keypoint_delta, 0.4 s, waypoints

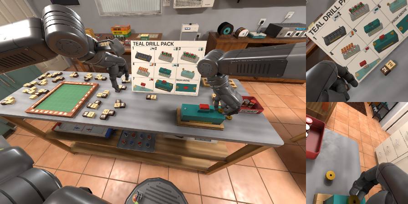R 286 362 281, 0 100 0, 84 0 -55, 17, tips 15 31 124, 24 63 125, 6 62 125, -10 43 56, -22 41 51. L -135 247 344, 0 100 0, -31 0 -95, 39, tips 15 -9 124, 15 -83 125, 7 -43 74, -10 -40 66, -22 -39 60. Base. Head 18 40. Camera 418, -3 73 68, 100 4 0

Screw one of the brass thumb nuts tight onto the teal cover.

R500499501496501500504501497t500497500i500501500m500502500r500500500l501499501 L500500500498501496502500505t500500500i500501500m500500500r500500500l500500500 B500500500
